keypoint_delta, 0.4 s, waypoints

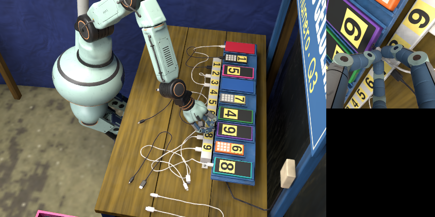R 171 1146 813, 60 80 -10, -78 61 16, 4, tips 0 -6 143, 12 3 145, -12 3 145. Base. Camera 1232, -1 78 62, 100 1 0

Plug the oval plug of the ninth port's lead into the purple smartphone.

R510497495489508505495501504t500500500i490498495m510498495
